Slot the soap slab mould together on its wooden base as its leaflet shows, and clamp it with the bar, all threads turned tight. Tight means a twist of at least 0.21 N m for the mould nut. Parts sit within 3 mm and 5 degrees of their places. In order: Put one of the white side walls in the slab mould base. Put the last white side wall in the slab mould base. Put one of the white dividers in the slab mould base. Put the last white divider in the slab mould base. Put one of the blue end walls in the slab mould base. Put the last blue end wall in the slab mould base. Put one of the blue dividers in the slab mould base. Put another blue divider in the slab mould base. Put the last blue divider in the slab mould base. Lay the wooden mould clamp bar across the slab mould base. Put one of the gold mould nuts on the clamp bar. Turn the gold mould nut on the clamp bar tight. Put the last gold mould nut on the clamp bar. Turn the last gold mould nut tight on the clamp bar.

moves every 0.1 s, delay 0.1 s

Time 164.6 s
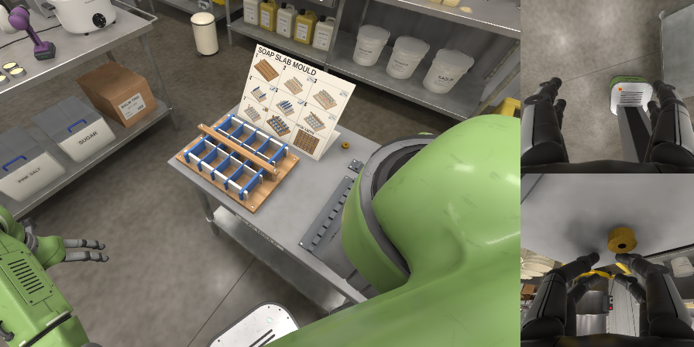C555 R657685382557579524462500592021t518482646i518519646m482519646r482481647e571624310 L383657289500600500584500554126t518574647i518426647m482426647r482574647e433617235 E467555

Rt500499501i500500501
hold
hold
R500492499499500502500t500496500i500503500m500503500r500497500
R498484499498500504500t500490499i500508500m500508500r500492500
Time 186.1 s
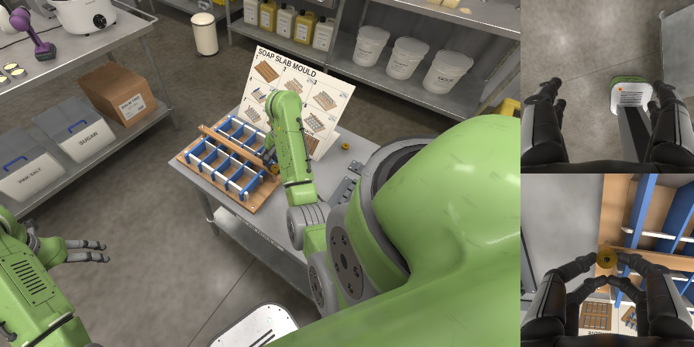C555 R516668376500600500424500565023t519480647i518520646m482506641r482493641e528629304 L383659289500600500584500554126t518574647i518426647m482426647r482574647e433618235 E467555

R505499492500555500500t500512496i501485495m500499500r500501500
R503499491500556500500t500511496i501486495m500501500r500499500
R502499491500556500500i501487495
R500499491500555500500t500510497i501487496m500502501r500498501
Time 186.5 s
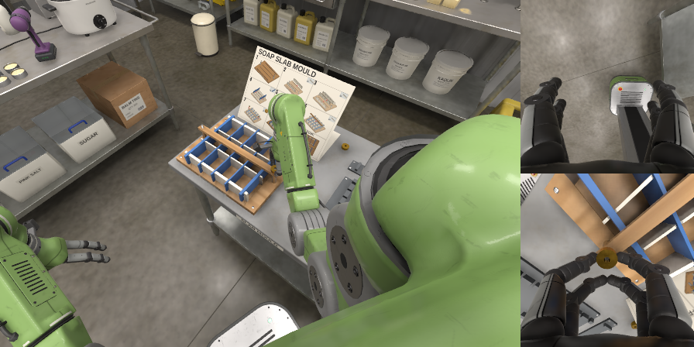C555 R517668373500600500488500599024t518480647i518520646m482507642r482492642e529632302 L383659289500600500584500554126t518574647i518426647m482426647r482574647e433619235 E467555

R498499491500554500500i501487495
R497499493500546500500t500512496i501485495m500499500r500501500
R497500494500536500500t500509497i501489496
R498499497500520500500t500503499i500496499m500499500r500501500
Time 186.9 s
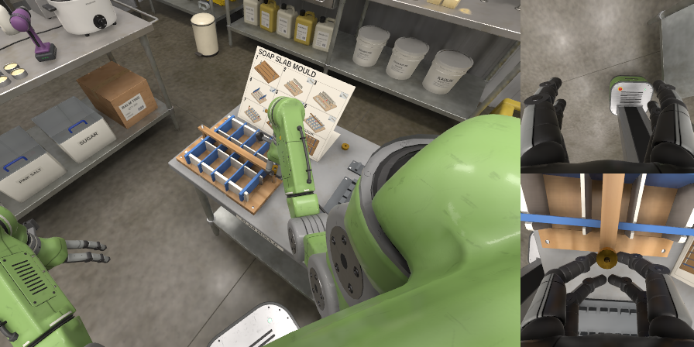C555 R516668370500600500558500582024t518480647i518520646m482508642r482491642e529633300 L383659289500600500584500554126t518574647i518426647m482426647r482574647e433619235 E467555

Rt500499500i500501500m500501500r500499500
R501500499500499500500t500498500i500501500m500502500r500498500
R501500500500494500500t500498500i500502500m500503500r500497500
R502499501500483500500t500498500i500502500m500504500r500496500
